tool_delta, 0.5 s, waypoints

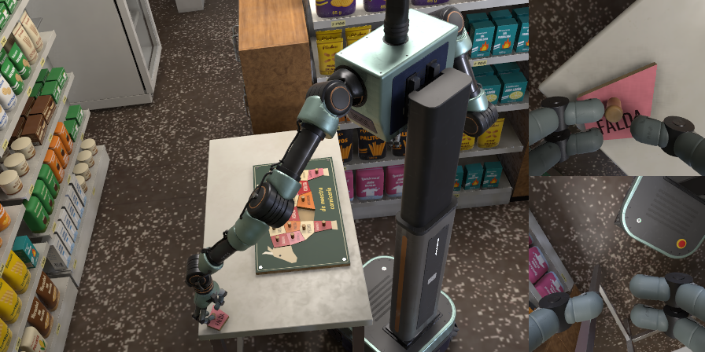R 332 1476 1606, -1 100 -6, -34 -6 -94, 18, tips 0 -18 129, 12 17 131, -12 17 130. L -347 1516 931, 0 100 0, 64 0 77, 17, tips 0 18 129, 12 -17 131, -12 -17 131. Base. Camera 2375, -9 70 71, 99 12 0

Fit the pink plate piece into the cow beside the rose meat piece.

R500500500500500500501t500500500i500500499m500501500 L500500525500500500496t500499500i500502500m500502500
